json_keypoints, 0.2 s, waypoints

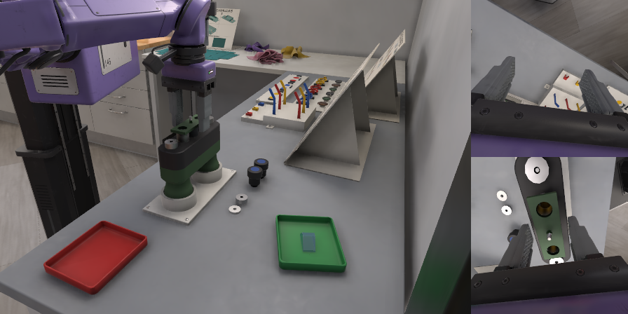R 394 -277 1018, -1 0 -100, -95 32 1, 52. L 345 98 1114, 0 0 -100, 0 100 0, 94. Base. Camera 546 -909 1269, -8 89 -46, 99 10 2
{"right": {"points": [394.9, -277.1, 1137.7, 428.4, -288.4, 1017.5, 360.0, -265.6, 1017.9]}, "left": {"points": [344.6, 98.4, 1233.7, 344.5, 155.4, 1113.6, 344.5, 41.4, 1113.7]}, "base": [0.0, 0.0, 0.000]}

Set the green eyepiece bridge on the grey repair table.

{"right": {"points": [394.6, -277.0, 1137.7, 417.7, -284.8, 1017.7, 371.1, -269.4, 1017.8]}, "left": {"points": [345.0, 98.2, 1233.4, 345.0, 155.2, 1113.4, 345.0, 41.2, 1113.5]}, "base": [0.8, 0.0, 0.001]}
